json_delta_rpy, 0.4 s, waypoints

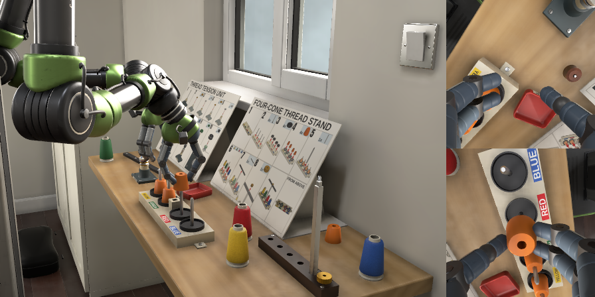R 324 -4 130, 0 0 -100, -100 9 0, 24, tips 0 -21 145, 12 21 147, -12 19 146. L 316 240 121, 0 0 -100, 77 64 0, 42, tips 0 30 145, 12 -29 146, -12 -29 146. Base. Camera 28 -1095 513, 33 90 -27, 94 -34 1

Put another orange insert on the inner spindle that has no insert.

{"right": {"position": {"x": 0.2, "y": 0.3, "z": -8.3}, "grip": 0.07, "thumb": {"thumb_x": 0.0, "thumb_y": 6.4, "thumb_z": -1.4}, "index": {"index_x": 0.0, "index_y": -7.0, "index_z": -2.0}, "middle": {"middle_x": 0.0, "middle_y": -4.8, "middle_z": -1.6}}, "left": {"position": {"x": -0.2, "y": 0.2, "z": -0.1}, "thumb": {"thumb_x": 0.0, "thumb_y": -0.7, "thumb_z": -0.1}, "index": {"index_x": 0.0, "index_y": -0.1, "index_z": -0.1}, "middle": {"middle_x": 0.0, "middle_y": -0.1, "middle_z": -0.1}}, "base": {"forward": 0.1, "left": 0.0, "turn_left": 0.0}}
